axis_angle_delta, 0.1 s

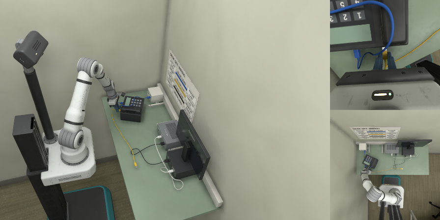R 376 378 53, 24 -10 -97, -37 -93 1, 13. Base. Camera 187 -1031 1458, 27 66 -70, 96 -28 10

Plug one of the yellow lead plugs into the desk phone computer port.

position: 0.5 -0.1 0.0; rotation: -0.88 -0.43 -0.19 0.1; gripper: 0.6
base: 0.0 0.0 0.0
